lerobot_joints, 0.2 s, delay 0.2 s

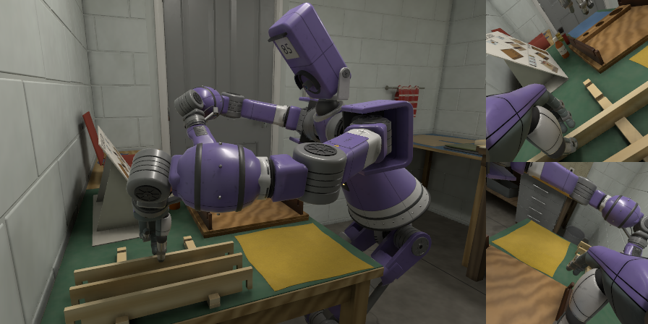R joints 135 28 -94 88 131 -69 -43, 476 14 161, -14 -2 -99, -17 98 0, 96, tips 15 -12 123, 24 105 124, 6 106 125, -10 40 66. L joints 114 45 -76 51 116 -83 -76, 616 287 62, 0 0 -100, -17 99 0, 15, tips 15 -31 124, 23 -61 126, 6 -61 125, -10 -40 66. Torso joints 334. Base. Camera 559 883 395, -19 -95 -23, -98 20 1
{"right_j1.pos": 134.9, "right_j2.pos": 28.3, "right_j3.pos": -94.1, "right_j4.pos": 88.0, "right_j5.pos": 131.1, "right_j6.pos": -69.0, "right_j7.pos": -43.0, "right_grip.pos": 100, "right_thumb_x.pos": 15.1, "right_thumb_y.pos": -12.3, "right_thumb_z.pos": 123.0, "right_index_x.pos": 24.0, "right_index_y.pos": 105.4, "right_index_z.pos": 124.3, "right_middle_x.pos": 5.9, "right_middle_y.pos": 106.4, "right_middle_z.pos": 125.3, "right_ring_x.pos": -10.1, "right_ring_y.pos": 40.4, "right_ring_z.pos": 65.8, "left_j1.pos": 114.5, "left_j2.pos": 44.6, "left_j3.pos": -76.0, "left_j4.pos": 51.3, "left_j5.pos": 115.8, "left_j6.pos": -82.7, "left_j7.pos": -75.9, "left_grip.pos": 15, "left_thumb_x.pos": 15.1, "left_thumb_y.pos": -31.3, "left_thumb_z.pos": 124.3, "left_index_x.pos": 23.5, "left_index_y.pos": -61.0, "left_index_z.pos": 125.6, "left_middle_x.pos": 6.1, "left_middle_y.pos": -61.3, "left_middle_z.pos": 125.4, "left_ring_x.pos": -9.9, "left_ring_y.pos": -40.3, "left_ring_z.pos": 66.2, "t1.pos": 333.6, "forward.pos": 0.0, "left.pos": 0.0, "turn_left.pos": 0.0}

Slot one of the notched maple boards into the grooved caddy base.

{"right_j1.pos": 134.9, "right_j2.pos": 28.2, "right_j3.pos": -94.1, "right_j4.pos": 87.9, "right_j5.pos": 131.1, "right_j6.pos": -69.0, "right_j7.pos": -43.0, "right_grip.pos": 100, "right_thumb_x.pos": 14.9, "right_thumb_y.pos": -12.0, "right_thumb_z.pos": 123.1, "right_index_x.pos": 24.0, "right_index_y.pos": 105.5, "right_index_z.pos": 124.3, "right_middle_x.pos": 6.0, "right_middle_y.pos": 106.4, "right_middle_z.pos": 125.3, "right_ring_x.pos": -10.1, "right_ring_y.pos": 40.4, "right_ring_z.pos": 65.7, "left_j1.pos": 112.8, "left_j2.pos": 44.5, "left_j3.pos": -75.6, "left_j4.pos": 51.0, "left_j5.pos": 115.6, "left_j6.pos": -81.5, "left_j7.pos": -77.0, "left_grip.pos": 1, "left_thumb_x.pos": 15.1, "left_thumb_y.pos": -36.5, "left_thumb_z.pos": 124.3, "left_index_x.pos": 23.5, "left_index_y.pos": -51.3, "left_index_z.pos": 125.7, "left_middle_x.pos": 6.1, "left_middle_y.pos": -53.2, "left_middle_z.pos": 125.4, "left_ring_x.pos": -9.8, "left_ring_y.pos": -39.9, "left_ring_z.pos": 66.2, "t1.pos": 333.7, "forward.pos": 0.1, "left.pos": 0.0, "turn_left.pos": 0.0}
